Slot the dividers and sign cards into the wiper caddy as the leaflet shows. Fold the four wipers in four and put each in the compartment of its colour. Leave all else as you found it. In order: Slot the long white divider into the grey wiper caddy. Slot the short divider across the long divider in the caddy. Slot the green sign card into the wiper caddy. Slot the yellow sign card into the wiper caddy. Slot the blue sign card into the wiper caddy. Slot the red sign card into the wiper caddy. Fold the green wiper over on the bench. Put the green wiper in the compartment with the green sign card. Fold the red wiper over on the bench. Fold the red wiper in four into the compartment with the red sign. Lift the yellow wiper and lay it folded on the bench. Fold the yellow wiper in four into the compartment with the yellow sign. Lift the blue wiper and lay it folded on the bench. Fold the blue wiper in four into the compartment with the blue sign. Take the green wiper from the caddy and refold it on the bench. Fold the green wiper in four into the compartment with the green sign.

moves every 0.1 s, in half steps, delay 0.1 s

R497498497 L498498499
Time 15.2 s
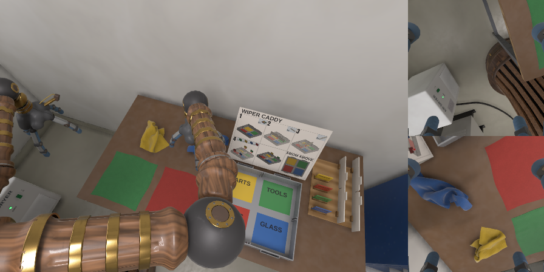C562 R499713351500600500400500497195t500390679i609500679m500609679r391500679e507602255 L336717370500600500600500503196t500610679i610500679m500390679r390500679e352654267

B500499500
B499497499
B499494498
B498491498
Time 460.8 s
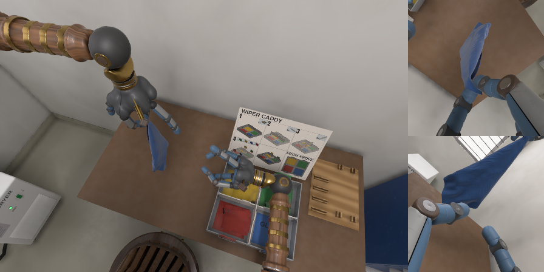C562 R510702325405500531531500595034t500473679i646500658m500527679r354500657e547693203 L457652342500600500468500405000t500508679i615500677m500493678r384500677e353586355

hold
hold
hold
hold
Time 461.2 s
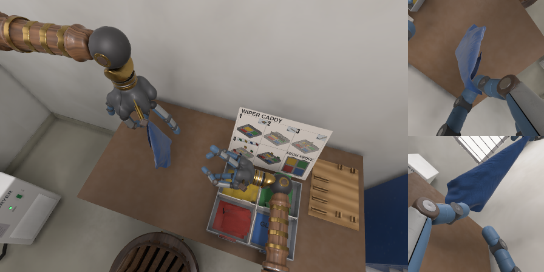C562 R510702325405500531531500595034t500473679i646500658m500527679r354500657e547693203 L457652342500600500468500405000t500508679i615500677m500493678r384500677e353586355

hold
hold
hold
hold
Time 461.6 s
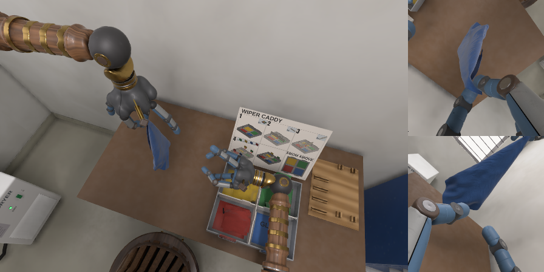C562 R510702325405500531531500595034t500473679i646500658m500527679r354500657e547693203 L457652342500600500468500405000t500508679i615500677m500493678r384500677e353586355

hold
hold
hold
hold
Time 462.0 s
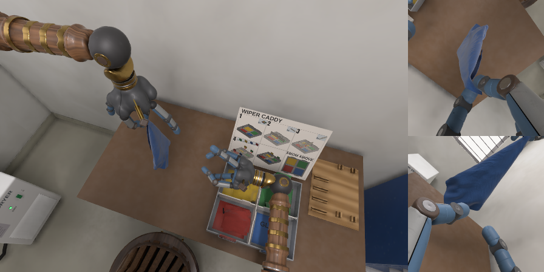C562 R510702325405500531531500595034t500473679i646500658m500527679r354500657e547693203 L457652342500600500468500405000t500508679i615500677m500493678r384500677e353586355

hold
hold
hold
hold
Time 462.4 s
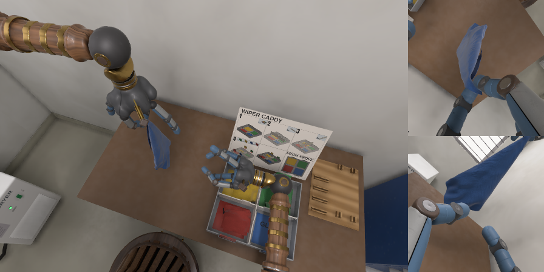C562 R510702325405500531531500595034t500473679i646500658m500527679r354500657e547693203 L457652342500600500468500405000t500508679i615500677m500493678r384500677e353586355

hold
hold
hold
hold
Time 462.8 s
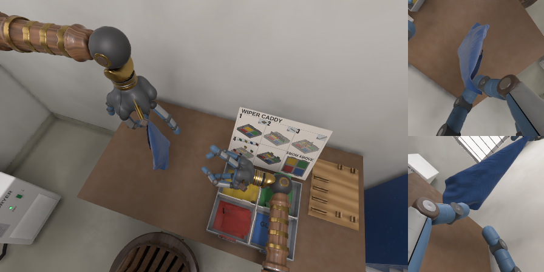C562 R510702325405500531531500595034t500473679i646500658m500527679r354500657e547693203 L457652342500600500468500405000t500508679i615500677m500493678r384500677e353586355

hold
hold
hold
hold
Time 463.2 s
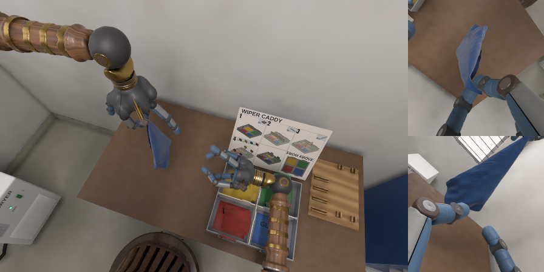C562 R510702325405500531531500595034t500473679i646500658m500527679r354500657e547693203 L457652342500600500468500405000t500508679i615500677m500493678r384500677e353586355

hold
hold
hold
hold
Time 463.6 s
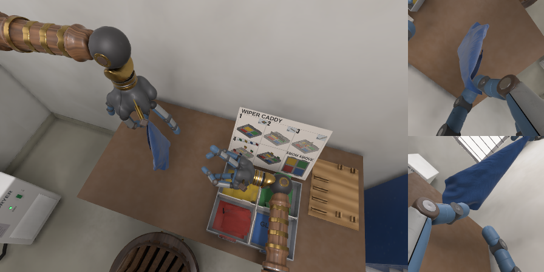C562 R510702325405500531531500595034t500473679i646500658m500527679r354500657e547693203 L457652342500600500468500405000t500508679i615500677m500493678r384500677e353586355

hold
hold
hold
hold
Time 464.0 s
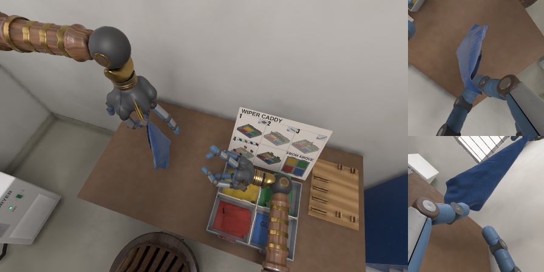C562 R510702325405500531531500595034t500473679i646500658m500527679r354500657e547693203 L457652342500600500468500405000t500508679i615500677m500493678r384500677e353586355

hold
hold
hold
L498500499500510500500
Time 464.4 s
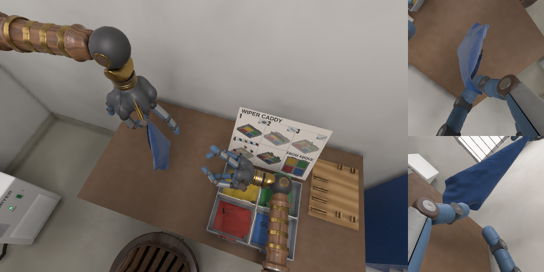C562 R510702325405500531531500595034t500473679i646500658m500527679r354500657e547693203 L457652342500600500468500405000t500508679i615500677m500493678r384500677e353586355

L498500499500522500500
L497498497500530500500
L497498497500536500500
L496498499500542500500e500502500
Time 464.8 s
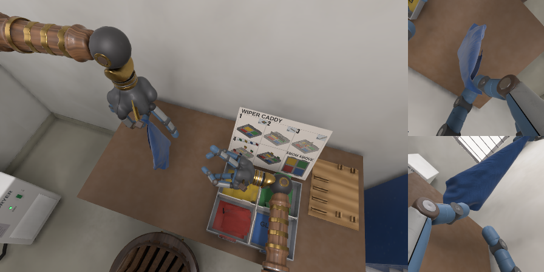C562 R510702325405500531531500595034t500473679i646500658m500527679r354500657e547693203 L457652342500600500451500413000t500508679i615500677m500493678r384500677e353588355

L496498499502546500500
L498498499502552500500
L497498497500556500500
L498500499500558502500e507508503
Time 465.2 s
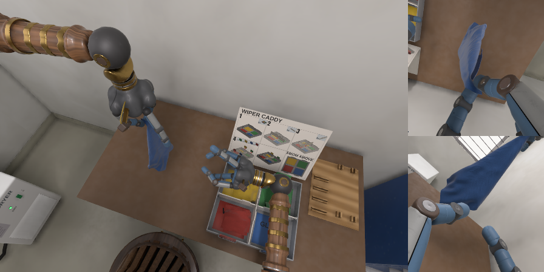C562 R510702325405500531531500595034t500473679i646500658m500527679r354500657e547693203 L457652342501600500422501437000t500508679i615500677m499493678r384500677e353589355

L498500499500560500500
L497498497500562500500m501540466
L495498497500564500500e500508500
Re508498506 L498498499500566500500
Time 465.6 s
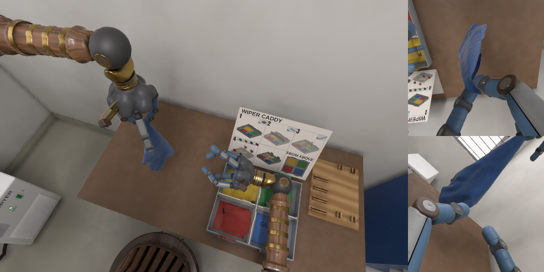C562 R510702325405500531531500595034t500473679i646500658m500527679r354500657e547693203 L457652342500600500402500480000t500509679i615500677m499493678r384500677e354590356

L498498499500564500500
L498498499500562500500
L495500497500562500500
L498500499500560500500e506506501
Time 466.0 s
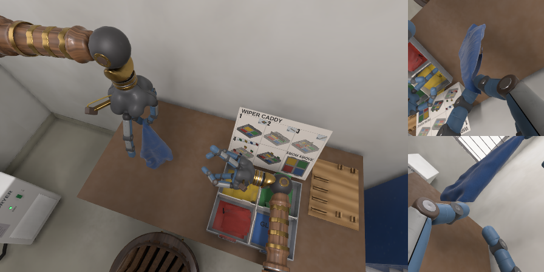C562 R510702325405500531531500595034t500473679i646500658m500527679r354500657e547692203 L457652342500600500405500530000t500509679i615500677m499493678r384500677e354593356

L498500499500556500500
L497498497500552500500
L497498497500548500500
L498498499502542500500e500502500
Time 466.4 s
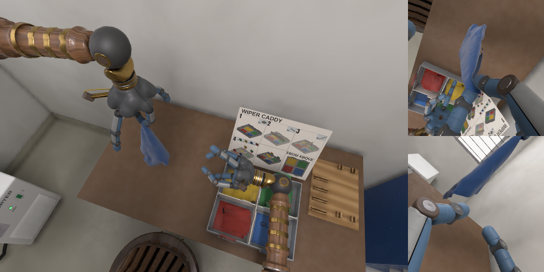C562 R510702325405500531531500595034t500473679i646500658m500527679r354500657e547692203 L457652342500600500426500567000t500509679i615500677m499493678r384500677e354594356

Re504498507 L496498499502538500500
L495498497500532500500
L498498499500524500500
R496500499 L498502499500514500500t500469477
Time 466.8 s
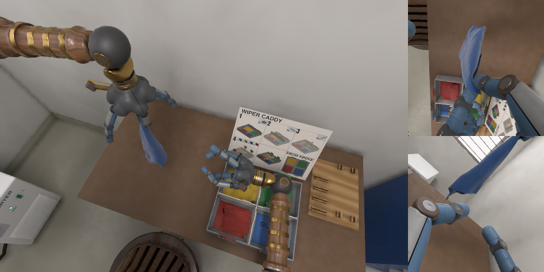C562 R510702325405500531531500595034t500473679i646500658m500527679r354500657e547692203 L457652342500600500447500585000t500509679i615500677m499493678r384500677e354594356

L498498499
hold
hold
hold
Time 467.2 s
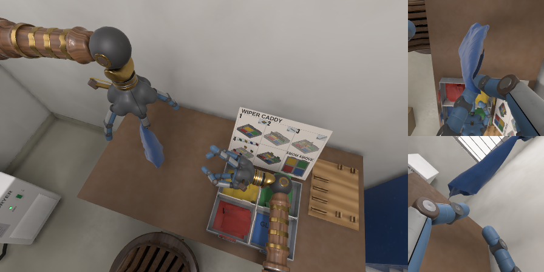C562 R510702325405500531531500595034t500473679i646500658m500527679r354500657e547692203 L457652342500600500451500587000t500509679i615500677m499493678r384500677e354594356

hold
hold
hold
hold
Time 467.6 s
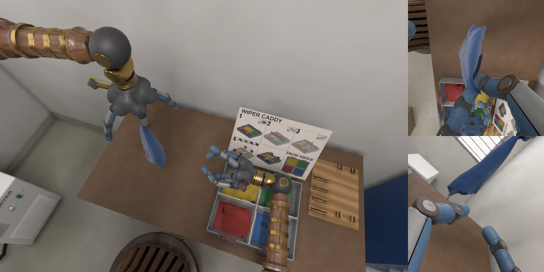C562 R509702325405500531531500595034t500473679i646500658m500527679r354500657e547692203 L457652342500600500450500587000t500509679i615500677m499493678r384500677e354594356

hold
hold
hold
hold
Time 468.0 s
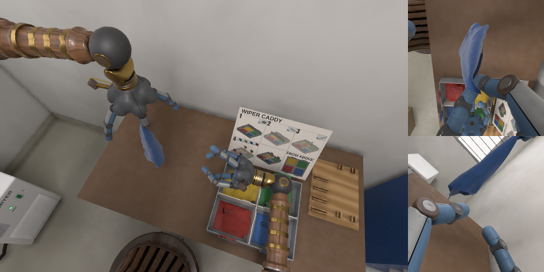C562 R509702325405500531531500595034t500473679i646500658m500527679r354500657e547692203 L457652342500600500450500587000t500509679i615500677m499493678r384500677e354594356

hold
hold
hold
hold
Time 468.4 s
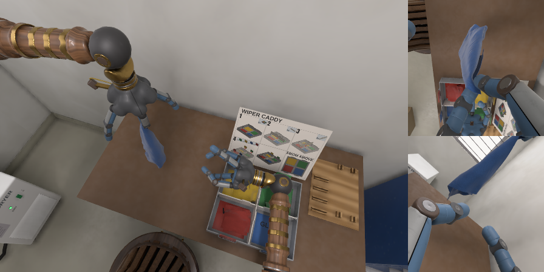C562 R509702325405500531531500595034t500473679i646500658m500527679r354500657e547692203 L457652342500600500450500587000t500509679i615500677m499493678r384500677e354594356

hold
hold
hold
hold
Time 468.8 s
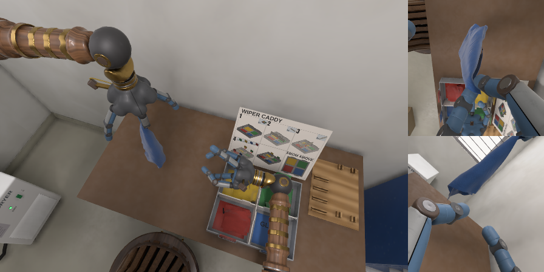C562 R509702325405500531531500595034t500473679i646500658m500527679r354500657e547692203 L457652342500600500450500587000t500509679i615500677m499493678r384500677e354594356

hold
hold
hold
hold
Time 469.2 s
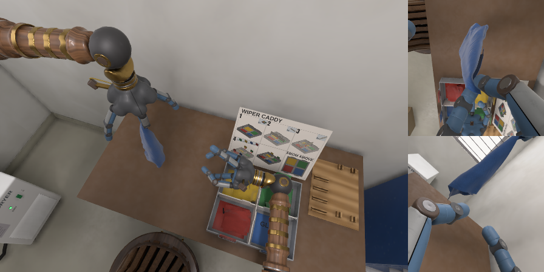C562 R509702325405500531531500595034t500473679i646500658m500527679r354500657e547692203 L457652342500600500450500587000t500509679i615500677m499493678r384500677e354594356

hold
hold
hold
R494500499t500503500m500497500 L497498497500504500500
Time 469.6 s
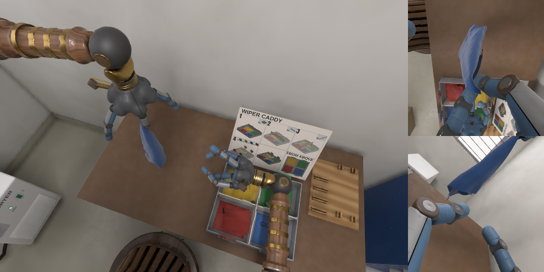C562 R509702325405500531531500595034t500473679i646500658m500527679r354500657e547692203 L457652342500600500450500587000t500509679i615500677m499493678r384500677e354594356

R488500503500500502500t500504498i499500501m500495498r501500501 L497496497500508500500
R483502506501500504500t500512494i496500503m500482491r506500505 L495494497500514500500
R476504510501500506500t500502499i500501500m500497499r500500501 L495492495500520500500
R466506514501500506500t500507497i498500502m500490495r504500503 L497490495500526500500
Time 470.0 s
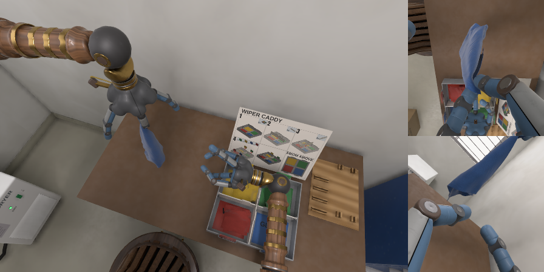C562 R507703326405498531531500595016t500481675i643500660m500517674r357500660e545694204 L457652341500600500458500591000t500509679i615500677m499493678r384500677e354594356

R461510517504500507500t500511494i493500506m500484491r508500506 L496490493500530500500
R459510518504500507500t500497502i501500499m500503502r498500498 L494490493500530500500
R457510518502500508500t500490505m500513507r494500496e483510523 L494490493500530500500
R457510520502502508500t500489506m500516509e483510524 L494488493500532500500
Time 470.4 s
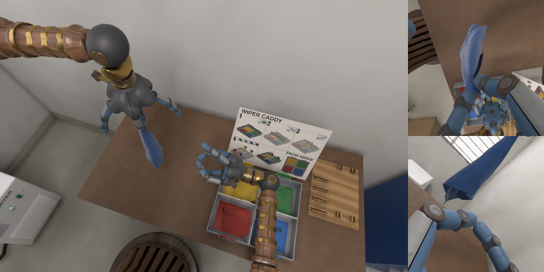C562 R500705330405493531531500595001t500487673i640500663m500508670r361500663e540696207 L457650340500600500476500597000t500509679i615500677m499493678r384500677e354594356

R457510520504502507500e479510525 L496488493500532500500
R457510518504500509500i501500499e478510528 L498490492500530500500
R457510518502500510500 L496490493500530500500
R459508520502502508500 L496490493500530500500e502492500
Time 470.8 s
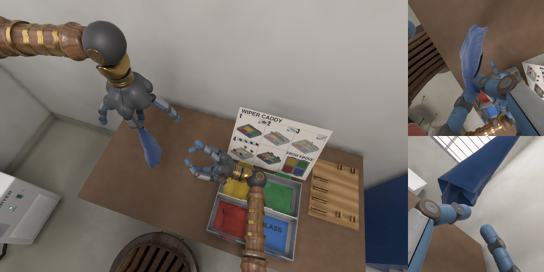C562 R490707335406484530531500595027t500476679i645500658m500523679r354500658e534699213 L456648339500600500504500600000t500509680i615500677m499493678r384500677e355594356

R461508517504502507500 L496490493500528500500e498474499
R466508514503500505500 L497490495500526500500e495462497
R474506510501500504500 L497490495500524500500e493472497
R483502506501502504500 L497492495500516498500
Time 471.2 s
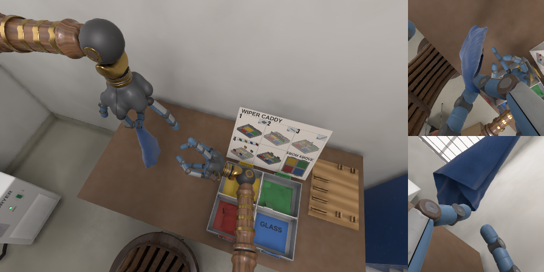C562 R482709339407479530531500595027t500476679i646500658m500523679r354500658e530701217 L456646338500600501525500597000t500509680i615500677m499493678r384500677e354587355

R489502505500502502500 L497494497500508500500
L498498499500504500500
hold
hold
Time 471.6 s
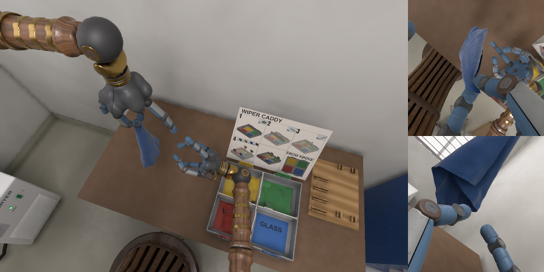C562 R480710341408477531532500595027t500476679i646500658m500523679r354500658e529701218 L456645338500600500531500595000t500509680i615500677m499493678r384500677e354587355

L499498496
hold
hold
hold
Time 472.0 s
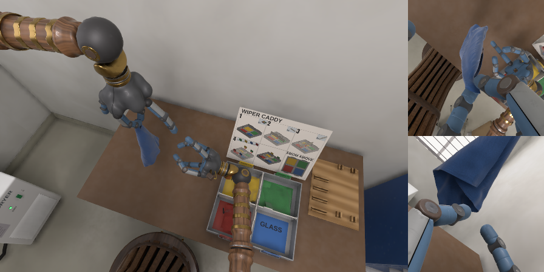C562 R480710340408477531532500595027t500476679i646500658m500523679r354500658e529701218 L456645338500600500531500595000t500509680i615500677m499493678r384500677e354587355

L500498498
hold
hold
hold
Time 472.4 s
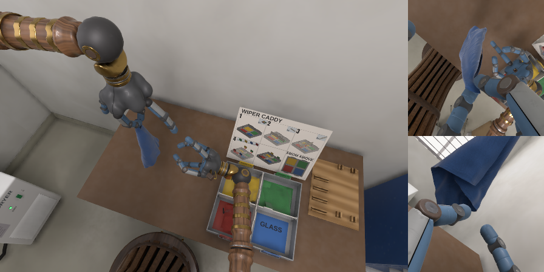C562 R480710340408477531532500595027t500476679i646500658m500523679r354500658e529701218 L456645338500600500531500595000t500509680i615500677m499493678r384500677e354587355

R497496495500500502500t500503500m500497500 L498496499500504500500
R495494495t500503499m500495498 L496494499500508500500
R490494494501500504500t500512494i495500504m500482490r505500504 L494488499500514500500
R486492491504500507500t500501500i500500499m500498499r499500500 L491484498500522500500
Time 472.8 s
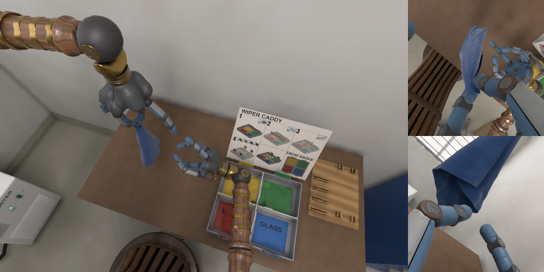C562 R480709340408476531532500595021t500479678i645500658m500520678r354500658e528702218 L456644338500600500535500594000t500509680i615500677m499493678r384500677e353587355

R481490488504500509500t500508496i497500503m500489494r503500503 L491482498500526500500
R479486489505500511500t500513492i494500505m500482489r507500505 L492478500500530500500
R474484487505500513500t500498501i501500499m500503502r499500499 L490478500500530500500e498496499
R472484484506500515500t500500501i498500501m500500501r502500501 L490480500500530500500e493488497
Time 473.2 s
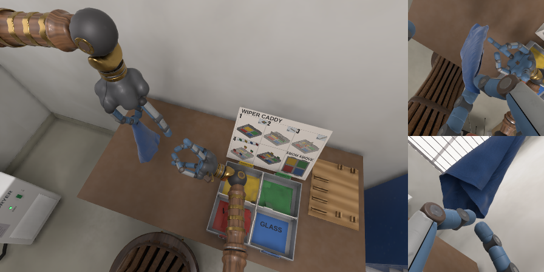C562 R476706338410468530532500595000t500490672i640500662m500505670r360500663e521704216 L454640339500600500554500584000t500509679i615500677m498493678r384500677e352587355

R469482483506500515500t500491506i506500495m500514508r494500495 L490478500500530500500e488470494
R470482485506500515500 L489476498500530500500e488460493
R471482482506498517500 L491476498500530500500e488472494
R471482482506498517500 L491478498500530500500
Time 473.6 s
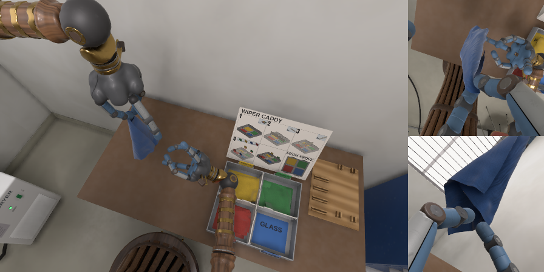C562 R469702335415457529532500595017t500481679i646500658m500518678r355500658e511707215 L452635339500600500573500569000t500509679i615500677m498493678r384500677e350579354

R472482484506500515500e465508500 L492478500500530500500
R471482482506500515500e465506498 L492480500500530500500
R473484482506500515500 L492480500500530500500
R476486485505498513500 L491478498500530500500e496498499
